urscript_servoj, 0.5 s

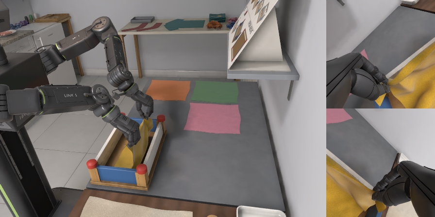R joints 117 28 -123 104 71 -57 84, 563 -82 154, -2 0 -100, 100 1 -2, 0, tips 13 33 105, 18 44 106, 4 42 104, -11 38 102, -23 40 92. L joints 115 30 -124 106 67 -58 89, 561 99 136, -2 -1 -100, -100 -5 2, 0, tips 14 -31 104, 19 -42 106, 2 -37 105, -11 -38 103, -24 -40 92. Torso joints 645. Base. Camera 859 -742 713, -22 83 -52, 97 21 -7
servoj([2.0458, 0.4857, -2.1443, 1.8236, 1.2341, -0.9904, 1.4710]) # right
rq_move(255) # right
set_thumb([0.013, 0.033, 0.105]) # right
set_index([0.018, 0.044, 0.106]) # right
set_middle([0.004, 0.042, 0.104]) # right
set_ring([-0.011, 0.038, 0.102]) # right
set_little([-0.023, 0.040, 0.092]) # right
servoj([2.0119, 0.5189, -2.1606, 1.8487, 1.1674, -1.0072, 1.5449]) # left
rq_move(255) # left
set_thumb([0.014, -0.031, 0.104]) # left
set_index([0.019, -0.042, 0.106]) # left
set_middle([0.002, -0.037, 0.105]) # left
set_ring([-0.011, -0.038, 0.103]) # left
set_little([-0.024, -0.040, 0.092]) # left
set_torso([0.645])
set_base([0.000, 0.000, 0.0000])

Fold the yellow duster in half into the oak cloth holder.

servoj([2.1722, 0.5358, -2.0897, 1.9209, 1.4251, -1.0878, 1.4045]) # right
set_thumb([0.017, 0.064, 0.088]) # right
set_index([0.016, 0.025, 0.097]) # right
set_middle([0.004, 0.036, 0.101]) # right
servoj([2.1386, 0.5555, -2.1120, 1.9620, 1.3429, -1.1419, 1.5881]) # left
set_thumb([0.017, -0.060, 0.090]) # left
set_index([0.015, -0.023, 0.096]) # left
set_middle([0.005, -0.030, 0.101]) # left
set_ring([-0.011, -0.039, 0.103]) # left
set_little([-0.023, -0.040, 0.092]) # left
set_base([0.000, 0.000, 0.0001])
